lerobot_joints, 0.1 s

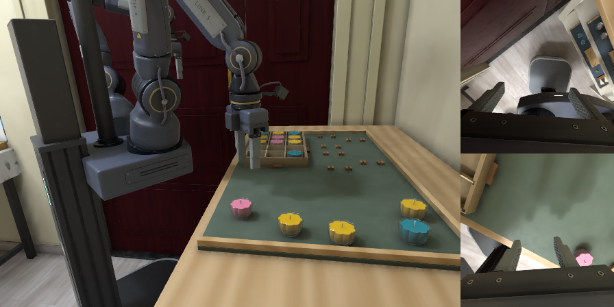R joints 11 -6 -55 129 -21 38 -39, 143 -459 934, 1 0 -100, -24 -97 -1, 55. L joints -32 -2 -7 117 -19 75 32, 307 163 1097, 0 0 -100, 0 -100 0, 110. Torso joints 535. Base. Camera -286 -938 1166, 59 74 -32, 77 -63 -5
{"right_j1.pos": 11.3, "right_j2.pos": -6.5, "right_j3.pos": -54.9, "right_j4.pos": 129.2, "right_j5.pos": -20.8, "right_j6.pos": 37.6, "right_j7.pos": -38.5, "right_grip.pos": 50, "left_j1.pos": -32.3, "left_j2.pos": -1.7, "left_j3.pos": -6.9, "left_j4.pos": 116.7, "left_j5.pos": -18.9, "left_j6.pos": 74.9, "left_j7.pos": 32.0, "left_grip.pos": 100, "t1.pos": 535.4, "forward.pos": 0.0, "left.pos": 0.0, "turn_left.pos": 0.0}

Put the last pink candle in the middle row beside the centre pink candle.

{"right_j1.pos": 13.3, "right_j2.pos": -0.1, "right_j3.pos": -69.0, "right_j4.pos": 123.7, "right_j5.pos": -4.8, "right_j6.pos": 36.6, "right_j7.pos": -63.5, "right_grip.pos": 50, "left_j1.pos": -32.3, "left_j2.pos": -1.7, "left_j3.pos": -6.9, "left_j4.pos": 116.6, "left_j5.pos": -18.9, "left_j6.pos": 74.9, "left_j7.pos": 32.0, "left_grip.pos": 100, "t1.pos": 535.4, "forward.pos": 0.0, "left.pos": 0.1, "turn_left.pos": 0.0}
